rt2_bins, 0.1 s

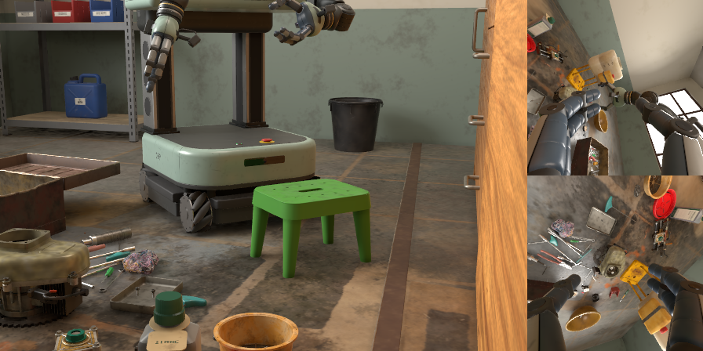R 557 -436 493, 25 -38 -89, 91 -22 35, 95, tips 0 -58 145, 12 54 146, -12 54 146. L 562 -109 625, 29 -96 -5, -34 -16 93, 49, tips 0 37 146, 12 -29 147, -12 -29 147. Camera 1989 -900 585, -87 45 -21, 46 89 0

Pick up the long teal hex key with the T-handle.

0 129 128 129 128 127 127 78 128 129 128 128 127 128 128 127 128 125 120 139 123 143 125 168 128 134 129 128 128 128 128 128 128
